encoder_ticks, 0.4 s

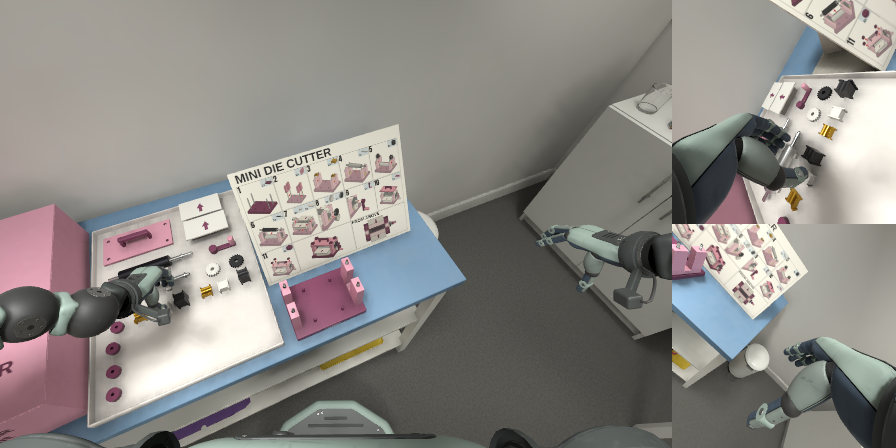R joints 139 105 58 119 71 1 -94, 388 -411 240, 2 -1 -100, 94 34 1, 81, tips 13 -10 103, 18 89 104, 4 90 105, -10 90 102. L joints 151 72 -13 130 14 36 -61, 383 358 122, 1 1 -100, -100 -9 -1, 40, tips 13 -13 104, 18 -66 105, 3 -66 105, -11 -67 102. Torso joints 839. Base. Head 0 55. Camera 124 0 742, 58 0 -82, -1 -100 0
3629,3244,2706,3403,2860,2063,982,81,13,-10,103,18,89,104,4,90,105,-10,90,102,3770,2871,1903,3529,2205,2457,1351,40,13,-13,104,18,-66,105,3,-66,105,-11,-67,102,839,0,0,2048,2044,2670

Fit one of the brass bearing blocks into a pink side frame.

3630,3243,2709,3404,2864,2062,984,81,13,-10,103,18,89,104,4,90,105,-10,90,102,3772,2934,1812,3385,2140,2432,1372,41,13,-13,104,18,-66,105,3,-66,105,-11,-66,102,838,0,0,2048,2044,2670
